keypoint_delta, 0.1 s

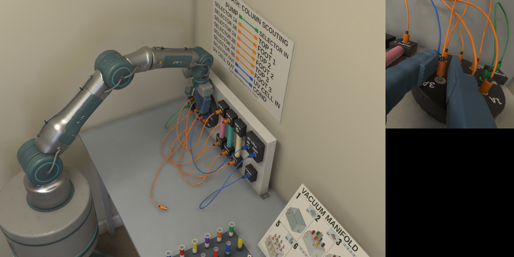R 35 1263 1471, 1 100 1, -48 0 88, 19. Base. Camera 1451, 0 69 73, 100 0 0

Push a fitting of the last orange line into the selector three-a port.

R486507490526498517522498515 B500500500
